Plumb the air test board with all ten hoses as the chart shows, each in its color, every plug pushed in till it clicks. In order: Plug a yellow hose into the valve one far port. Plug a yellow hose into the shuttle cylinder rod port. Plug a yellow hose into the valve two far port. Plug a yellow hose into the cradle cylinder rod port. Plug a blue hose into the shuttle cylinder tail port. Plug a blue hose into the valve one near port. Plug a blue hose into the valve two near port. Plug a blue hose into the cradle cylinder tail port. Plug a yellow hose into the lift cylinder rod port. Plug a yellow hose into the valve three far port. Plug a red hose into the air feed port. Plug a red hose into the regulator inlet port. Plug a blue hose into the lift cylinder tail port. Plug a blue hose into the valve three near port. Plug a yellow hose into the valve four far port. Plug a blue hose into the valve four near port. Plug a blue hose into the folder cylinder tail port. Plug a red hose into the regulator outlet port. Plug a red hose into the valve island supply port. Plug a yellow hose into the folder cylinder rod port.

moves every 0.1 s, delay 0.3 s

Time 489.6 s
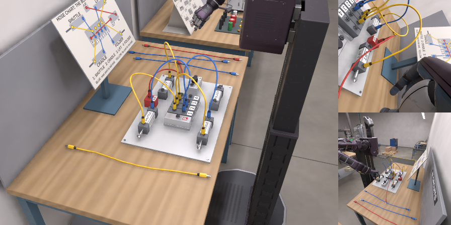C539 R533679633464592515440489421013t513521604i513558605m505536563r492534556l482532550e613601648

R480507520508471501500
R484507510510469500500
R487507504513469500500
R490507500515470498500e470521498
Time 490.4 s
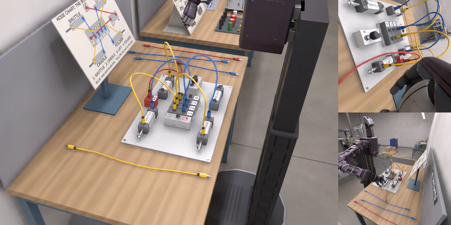C539 R519684647457590506508511401014t513520604i513558605m505536563r492534556l482532550e594631649

R495512494517473492500e469480501
R496513494517473490500e467481498
R497514495518474489500e465483496
R497516495518474488500e462485493
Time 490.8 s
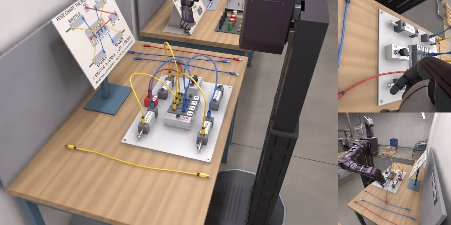C539 R517689646461592510548530417014t513520604i513558605m505536563r492534556l482532550e582626649

R498517495517474488500e463487491
R498518496516474486500e459491486
R498520496516474486500e459495483
R498523496516474485500e459499479
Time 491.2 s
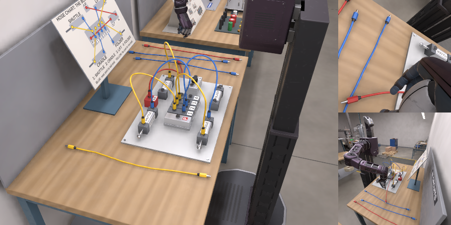C539 R516695645470593520579536450014t513520604i513558605m505536563r492534556l482532550e567620647

R498526496515474485500e458506475
R498531496514475484500e459514470
R498536497513477485500e463522467
R499540498509484490500e475530471
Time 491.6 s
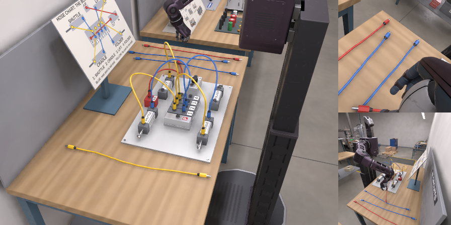C539 R515704644479593531596525489014t513520604i513558605m505536563r492534556l482532550e550620639

R500540498505492496500e487533477
R502535499e495529484
R502526499
R501514499
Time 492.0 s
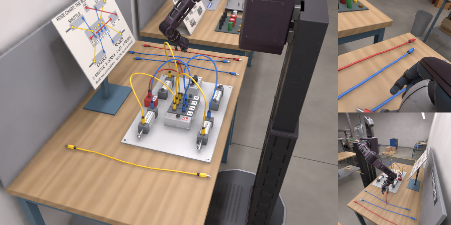C539 R514719644486591540598507519014t513520604i513558605m505536563r492534556l482532550e539631627

hold
hold
R501499498
hold
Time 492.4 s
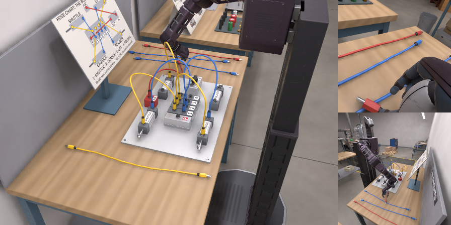C539 R514728644486590540598507520014t513520604i513558605m505536563r492534556l482532550e538637624

R500502501
R498508505502500500500
R498513507503500500500
R497514507504500501500
R498514507
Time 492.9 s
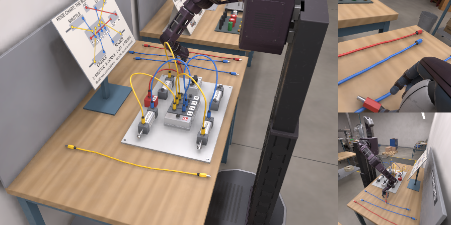C539 R514730645486590541598507520014t513520604i513558605m505536563r492534556l482532550e538638623

R498514507502500501500
R499511506
hold
hold
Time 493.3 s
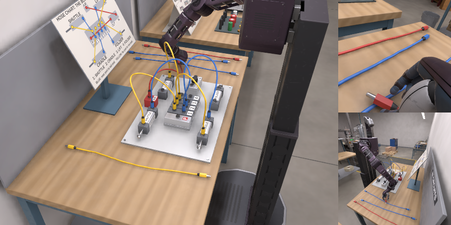C539 R513736649485588544598507520014t513520604i513558605m505536563r492534556l482532550e538646617

hold
hold
hold
hold
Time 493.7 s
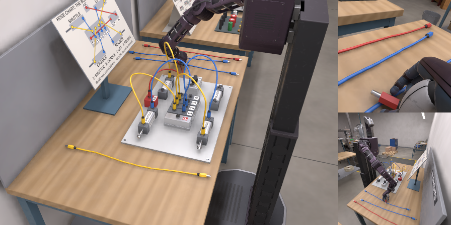C539 R512737650485588545598507520014t513520604i513558605m505536563r492534556l482532550e538648616

R501499499
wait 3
Rt500505500i500495500
hold
Ri500495500
Rt500504500i500495500
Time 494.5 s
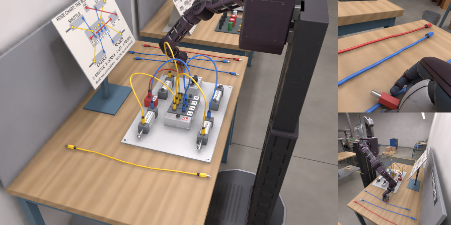C539 R513737650485588545598507520013t513521604i513558605m505536563r492534556l482532550e538648616

Rt500504500i500495500
Ri500494500
Rt500501500i500497499
Rt500506498i501491497m500500499r500500499
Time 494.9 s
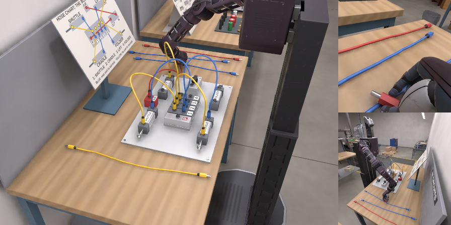C539 R513737650485588545598507520005t513526604i513552606m505536563r492534556l482532550e538648616

Rt501512496i502486495m501500497r500500497l500500498
Rt502516495i503485495
Rm500500497l501500498
Rm500500497r500500498l501500498
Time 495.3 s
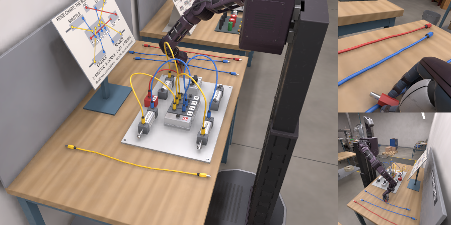C539 R512737650485588545598507520004t512526604i513549605m505536562r492534555l482532550e538648616

Rr500500498
Rm500500497r500500498l500500498
hold
Rt502518494i501483493m500500497r500500498l500500498
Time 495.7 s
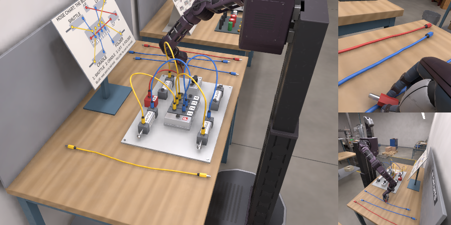C539 R513737650485588545598507520003t512527604i515548606m505536558r492534552l483532547e538648616

Rt504527488i504474486r500500498l500501498
Rt505532484i506470482m500500498r500500498
Rm500501498r500501498
R501498499l500501499
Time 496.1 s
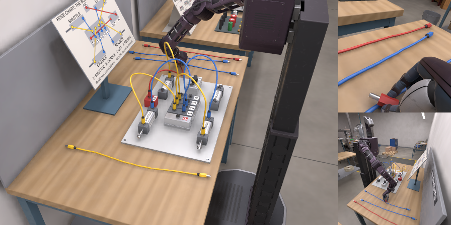C539 R513737650485588545598507520002t512527604i513548605m505536555r492534550l482533545e538648616

R501494499
R500488499
R500476499r499501499l500501499
R501468499
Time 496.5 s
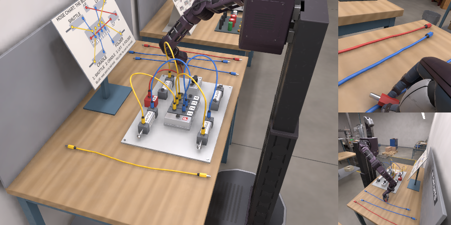C539 R513736650485588545598507520002t512528604i513548605m505537553r492535548l482534544e538647617

R502475499
hold
hold
R500499499
